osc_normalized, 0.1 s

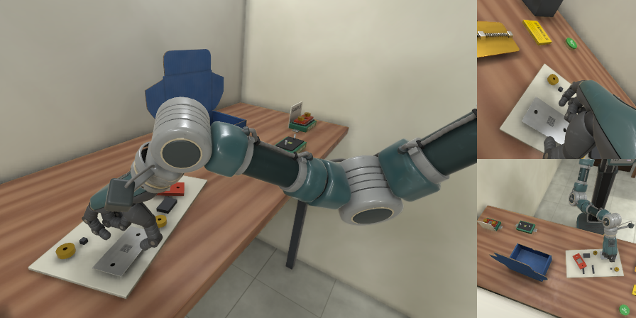R 606 -39 29, -1 0 -100, 99 10 -1, 36, tips 15 12 113, 15 82 113, 6 44 74, -10 40 66, -22 39 60. Base. Camera 346 188 345, 28 -84 -46, -94 -34 5

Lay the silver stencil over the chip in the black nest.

[0.002, -0.001, -0.030, 0.000, 0.000, 0.000, 0.24, 0.000, 0.000, 0.000, 0.000, 0.000, 0.000, 0.000, 0.000, 0.000, 0.000, 0.000, 0.000, 0.000, 0.000, 0.000, 0.000, 0.000, 0.000]
